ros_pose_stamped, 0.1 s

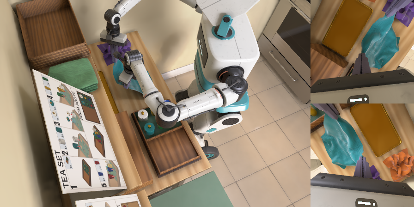R 575 -126 145, 7 19 -98, 94 -34 0, 1. L 511 53 148, 18 -10 -98, -51 -86 0, 2. Base. Camera 435 778 1230, -5 -49 -87, -100 6 3
right_pose: {position: {x: 0.5747, y: -0.1263, z: 0.1455}, orientation: {x: -0.814, y: -0.572, z: -0.082, w: 0.060}}
right_gripper: {position: 0.0014}
left_pose: {position: {x: 0.5110, y: 0.0532, z: 0.1480}, orientation: {x: 0.959, y: -0.262, z: 0.101, w: 0.026}}
left_gripper: {position: 0.0022}
base: {forward: 0.0000, left: 0.0000, turn_left: 0.000}

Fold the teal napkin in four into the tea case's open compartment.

right_pose: {position: {x: 0.5780, y: -0.1290, z: 0.1726}, orientation: {x: -0.817, y: -0.563, z: -0.101, w: 0.070}}
right_gripper: {position: 0.0000}
left_pose: {position: {x: 0.5096, y: 0.0565, z: 0.1737}, orientation: {x: 0.961, y: -0.250, z: 0.118, w: 0.030}}
left_gripper: {position: 0.0000}
